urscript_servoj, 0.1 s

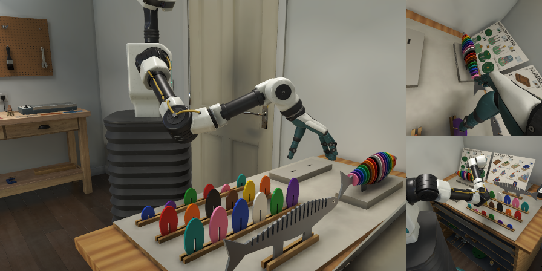R joints 24 49 91 48 -78 1, 517 -500 169, 0 0 -100, 100 0 0, 96, tips 15 -12 123, 21 106 124, 4 106 125, -13 107 122, -28 104 102. Torso joints 414. Base. Camera 170 -1412 439, 3 98 -22, 100 -3 -1
servoj([0.4251, 0.8478, 1.5847, 0.8438, -1.3537, 0.0106])
rq_move(0)
set_thumb([0.015, -0.012, 0.123])
set_index([0.021, 0.106, 0.124])
set_middle([0.004, 0.106, 0.125])
set_ring([-0.013, 0.107, 0.122])
set_little([-0.028, 0.104, 0.102])
set_torso([0.414])
set_base([0.000, 0.000, 0.0000])

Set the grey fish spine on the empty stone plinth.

servoj([0.4074, 0.8757, 1.5877, 0.8556, -1.3380, 0.0384])
set_thumb([0.015, -0.006, 0.124])
set_index([0.021, 0.100, 0.125])
set_middle([0.004, 0.099, 0.125])
set_ring([-0.013, 0.100, 0.122])
set_little([-0.028, 0.099, 0.105])
set_base([0.000, 0.000, 0.0006])
